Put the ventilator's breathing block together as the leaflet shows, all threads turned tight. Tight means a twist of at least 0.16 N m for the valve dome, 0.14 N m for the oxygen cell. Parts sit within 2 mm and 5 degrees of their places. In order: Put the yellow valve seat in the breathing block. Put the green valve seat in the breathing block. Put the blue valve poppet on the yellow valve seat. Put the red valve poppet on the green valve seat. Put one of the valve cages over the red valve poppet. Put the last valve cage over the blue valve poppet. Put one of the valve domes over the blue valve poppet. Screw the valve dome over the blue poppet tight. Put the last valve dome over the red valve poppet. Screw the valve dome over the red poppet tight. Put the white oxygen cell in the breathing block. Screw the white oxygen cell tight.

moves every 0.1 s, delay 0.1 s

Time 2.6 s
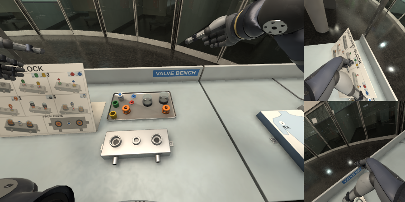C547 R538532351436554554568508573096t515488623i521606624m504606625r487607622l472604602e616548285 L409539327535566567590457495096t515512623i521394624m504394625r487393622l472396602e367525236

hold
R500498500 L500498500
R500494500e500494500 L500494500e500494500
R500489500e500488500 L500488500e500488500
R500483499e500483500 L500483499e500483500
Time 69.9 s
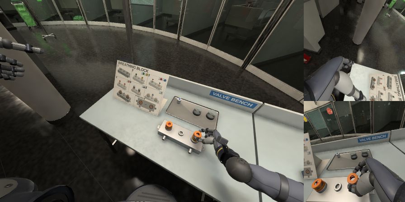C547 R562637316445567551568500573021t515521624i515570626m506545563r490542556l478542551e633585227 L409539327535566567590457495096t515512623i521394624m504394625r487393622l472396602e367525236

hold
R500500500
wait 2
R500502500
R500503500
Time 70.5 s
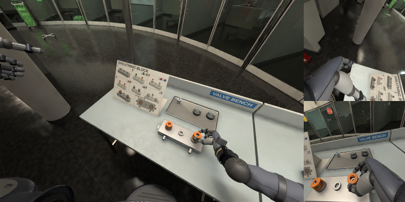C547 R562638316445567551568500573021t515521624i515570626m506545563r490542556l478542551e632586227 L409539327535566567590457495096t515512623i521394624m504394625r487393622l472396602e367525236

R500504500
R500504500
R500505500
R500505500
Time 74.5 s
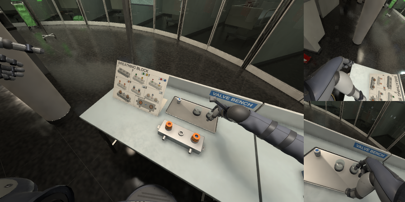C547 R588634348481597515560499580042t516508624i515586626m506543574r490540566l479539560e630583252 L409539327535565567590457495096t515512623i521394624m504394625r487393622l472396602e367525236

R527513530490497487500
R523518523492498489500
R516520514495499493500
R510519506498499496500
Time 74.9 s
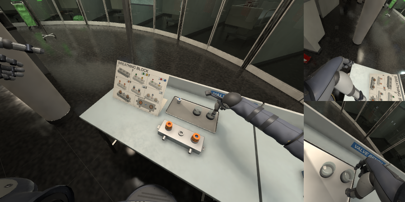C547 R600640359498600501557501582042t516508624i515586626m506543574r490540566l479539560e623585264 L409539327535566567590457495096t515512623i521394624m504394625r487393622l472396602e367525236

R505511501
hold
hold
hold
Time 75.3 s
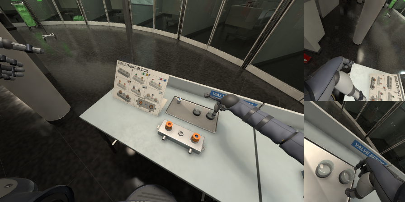C547 R602644360500600500556500583042t516508624i515586626m506543574r490540566l479539560e622586266 L409539327535566567590457495096t515512623i521394624m504394625r487393622l472396602e367525236

R500501500
hold
hold
hold
R502504506e498499505
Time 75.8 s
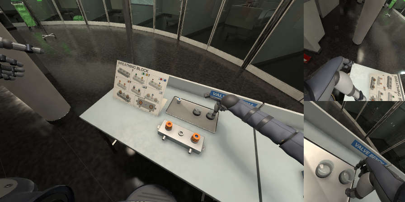C547 R602645360500600500556500583042t516508624i515586626m506543574r490540566l479539560e622586266 L409539327535566567590457495096t515512623i521394624m504394625r487393622l472396602e367525236

R505510512e494501509
R505514511e493504507
R503515506
R502515502
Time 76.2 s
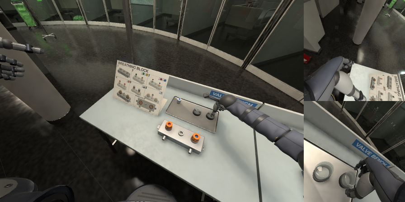C547 R604650364500600500556500583042t516508624i515586626m506543574r490540566l479539560e619588269 L409539327535566567590457495096t515512623i521394624m504394625r487393622l472396602e367525236

R501513500
R500508499
hold
R500500500
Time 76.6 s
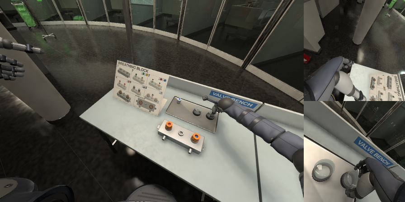C547 R604654364500600500556500583042t516508624i515586626m506543574r490540566l479539560e618589269 L409539327535566567590457495096t515512623i521394624m504394625r487393622l472396602e367525236

hold
Rt499504500i500498500
Ri500497500
Rt499504500
Rt500504500i500497500
Ri500496500
Rt500503500
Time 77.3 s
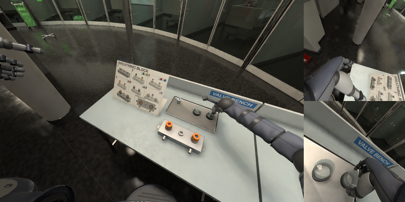C547 R604654364500600500556500583035t515513624i515583626m506543574r490540566l479539560e618589269 L409539327535566567590457495096t515512623i521394624m504394625r487393622l472396602e367525236

Rt500503500i500496500
Rt500504500i500495500
Ri500494500
Rt501500500i500498500
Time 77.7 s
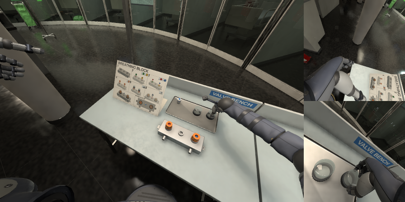C547 R604654364500600500556500583030t515515625i515578626m506543574r490540566l479539560e618589269 L409539327535566567590457495096t515512623i521394624m504394625r487393622l472396602e367525236

Rt501504499i501495499r500500499l500500499
Rt501510499i501491499m500500497r500500497l500500497
R500498500t500513498i501489498
R499487500500497500500m500500497r500500497
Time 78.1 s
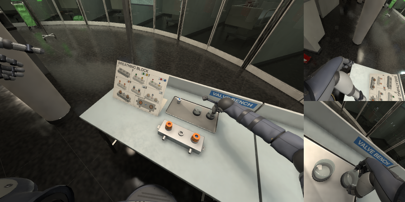C547 R604654364500600500556500583029t515516624i515577626m506543572r490540564l479539558e618589269 L409539327535566567590457495096t515512623i521394624m504394625r487393622l472396602e367525236

R499476499500492500500t500513498i501487498m500500497r500500497l501501498
R496473495500487500500m500500497l501501498
R493476492500484500500m500500497r500500497l501501498
R492483492500482500500m500500497r500500497l500500498
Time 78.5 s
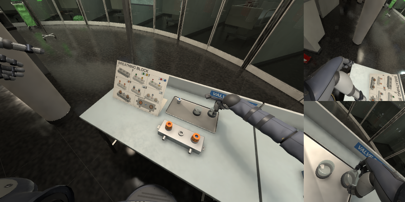C547 R602643362500600500541500591028t514517624i515576625m506544568r491540561l479540555e623584265 L409539327535566567590457495096t515512623i521394624m504394625r487393622l472396602e367525236

R492489493500481500500
R492492493500482501500t501512498m500500497r499501497l500500498
R492493492500482501500
R491493490500481500500e509489490
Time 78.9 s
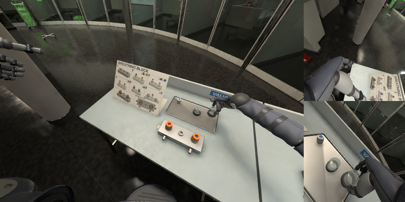C547 R599639359500600500514500599028t514517624i515576625m506544565r490541558l479540553e627581261 L409539327535566567590457495096t515512623i521394624m504394625r487393622l472396602e367525236

R490493489500481500500m500501498r500501499l500501498
R489494489500482500500
R488495488500482501500
R488495488499481501500m500501499r500501499
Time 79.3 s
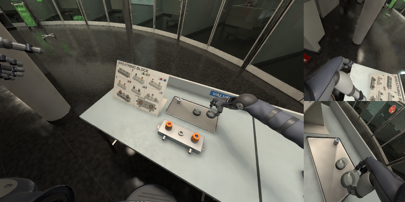C547 R595637355500600500489500599029t514517624i515576625m506544563r490542557l478541551e629578258 L409539327535566567590457495096t515512623i521394624m504394625r487393622l472396602e367525236

R488495488499481500500
R489496489500482500500
R489496489500482500500
R489496489500481500500
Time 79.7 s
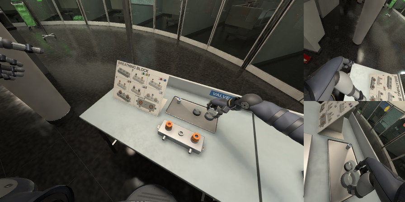C547 R589635349500600500458500591029t514517624i515576625m506545562r490542556l478541551e631575255 L409539327535566567590457495096t515512623i521394624m504394625r487393622l472396602e367525236

R490496489500481500500
R490496489500482500500
R489496490500482500500
R489496490500481500500
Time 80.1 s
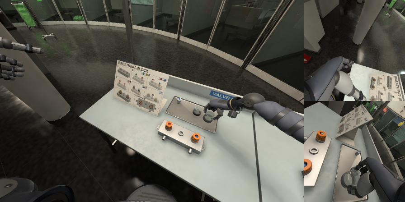C547 R584633344500600500435500576029t514517624i515576625m506545562r490542556l478541551e631575255 L409539327535566567590457495096t515512623i521394624m504394625r487393622l472396602e367525236

R489496490500481501500
R490496489499481500500
R490496489499482500500
R489496489500482500500
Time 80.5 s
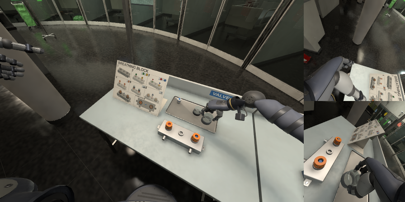C547 R580631340500600500418500557029t514517624i515576625m506545562r490542556l478541551e631576256 L409539327535566567590457495096t515512623i521394624m504394625r487393622l472396602e367525236

R489497489500481500500e498499506
R489496489500481500500e497499508
R490496490500482500500e497500507
R489496490499482500500
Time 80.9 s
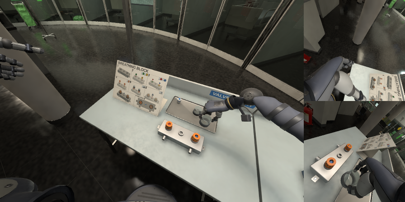C547 R575630336500600501405500532029t514517624i515576625m506545562r490542556l478541551e630576258 L409539327535566567590457495096t515512623i521394624m504394625r487393622l472396602e367525236

R489496489499482500500
R488496488500482500500
R487496487500481500500
R486495486500481500500
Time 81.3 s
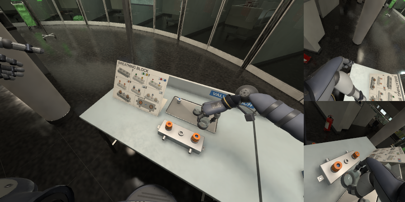C547 R570628330500600500400500504029t514517624i515576625m506545562r490542556l478541551e628576261 L409539327535566567590457495096t515512623i521394624m504394625r487393622l472396602e367525236

R486495486500482500500
R486496486499482500500
R487497487499481500500
R489498489500482500500
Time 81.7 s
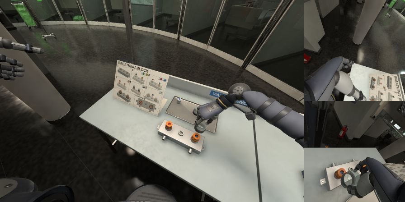C547 R563626324500600500404500473029t514517624i515576625m506545562r490542556l478541551e625577267 L409539327535566567590457495096t515512623i521394624m504394625r487393622l472396602e367525236

R490499491500482500500
R492500492499482500500e492499513
R493501493499482500500
R495502495500482500500
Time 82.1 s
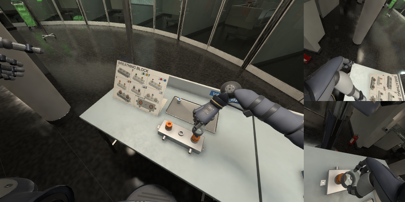C547 R560626320500600500415500447029t514517624i515576625m506545562r490542556l478541551e622578272 L409539327535566567590457495096t515512623i521394624m504394625r487393622l472396602e367525236

R496504495500483500500
R497506497500487500500
R499507499500491500500
hold
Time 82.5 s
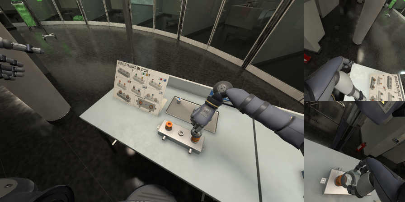C547 R559628319500600500427500432029t514517624i515576625m506545562r490542556l478541551e619579275 L409539327535566567590457495096t515512623i521394624m504394625r487393622l472396602e367525236

R500502500
hold
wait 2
R501500499
R502501498
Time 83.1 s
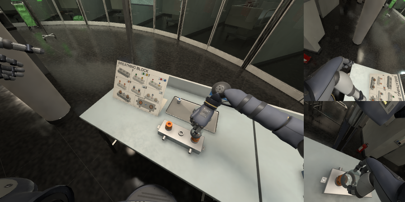C547 R558629319500600500428500430029t514517624i515576625m506545562r490542556l478541551e618580275 L409539327535566567590457495096t515512623i521394624m504394625r487393622l472396602e367525236

R503502497
R504502496
R504502497
R503502497
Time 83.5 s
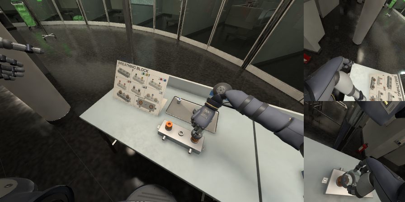C547 R560630317500600500428500431029t514517624i515576625m506545562r490542556l478541551e620580274 L409539327535566567590457495096t515512623i521394624m504394625r487393622l472396602e367525236

R503502497
R502503498
R501504499
R501505499
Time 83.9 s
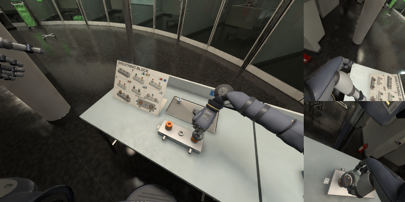C547 R561631317500600500428500431029t514517624i515576625m506545562r490542556l478541551e620580273 L409539327535566567590457495096t515512623i521394624m504394625r487393622l472396602e367525236

R501505500
R500505500
R500505500
R500505500t502512499r500501500
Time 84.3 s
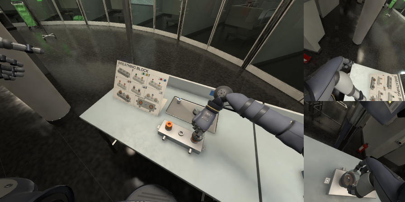C547 R561633316500600500428500431029t514517624i515576625m506545562r490542556l478541551e620581272 L409539327535566567590457495096t515512623i521394624m504394625r487393622l472396602e367525236

R500505500
R500504500
R500504500
R500505500
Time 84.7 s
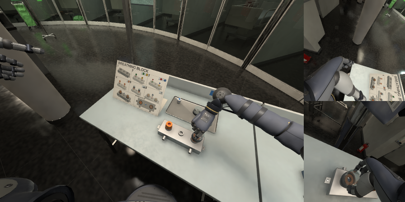C547 R561635316500600500428500431029t515516624i515576625m506545562r490543556l478541551e620582272 L409539327535566567590457495096t515512623i521394624m504394625r487393622l472396602e367525236

R500505500
R500505500
R500505499
R500505499
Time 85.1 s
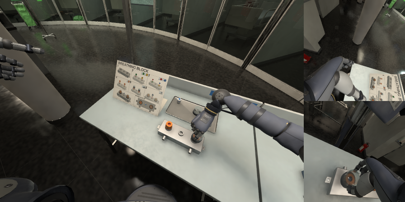C547 R561638317500600500428500431029t515516624i515576625m506545562r490543556l478541551e619583272 L409539327535566567590457495096t515512623i521394624m504394625r487393622l472396602e367525236

R500505500
R500505500
R500505500
R500505500
